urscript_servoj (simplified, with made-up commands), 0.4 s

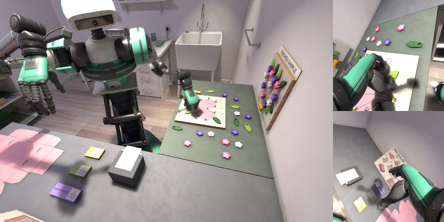R joints 109 40 -72 107 -106 98 -117, 487 -97 390, 0 0 -100, 100 0 0, 96, tips 15 -12 123, 21 106 124, 4 106 125, -13 107 122, -28 104 102. L joints -35 16 44 137 38 -77 2, 264 434 37, -8 -4 -100, -95 -31 9, 13, tips 17 -27 107, 18 -66 108, 6 -44 74, -10 -40 66, -21 -39 59. Torso joints 282. Base. Camera 961 198 667, -75 10 -65, 19 98 -7
right: servoj([1.9069, 0.7028, -1.2503, 1.8663, -1.8416, 1.7097, -2.0450])
right: rq_move(0)
right: set_thumb([0.015, -0.012, 0.123])
right: set_index([0.021, 0.106, 0.124])
right: set_middle([0.004, 0.106, 0.125])
right: set_ring([-0.013, 0.107, 0.122])
right: set_little([-0.028, 0.104, 0.102])
left: servoj([-0.6023, 0.2721, 0.7612, 2.3872, 0.6631, -1.3455, 0.0393])
left: rq_move(221)
left: set_thumb([0.017, -0.027, 0.107])
left: set_index([0.018, -0.066, 0.108])
left: set_middle([0.006, -0.044, 0.074])
left: set_ring([-0.010, -0.040, 0.066])
left: set_little([-0.021, -0.039, 0.059])
set_torso([0.282])
set_base([0.000, 0.000, 0.0000])

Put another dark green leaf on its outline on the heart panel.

right: servoj([1.9068, 0.7035, -1.2500, 1.8675, -1.8414, 1.7097, -2.0445])
left: servoj([-0.3762, 0.3232, 0.5611, 2.3882, 0.3419, -1.5292, 0.3921])
left: rq_move(233)
left: set_thumb([0.017, -0.029, 0.107])
left: set_index([0.018, -0.062, 0.108])
left: set_middle([0.006, -0.044, 0.073])
left: set_ring([-0.010, -0.041, 0.065])
set_base([0.000, 0.000, -0.0005])
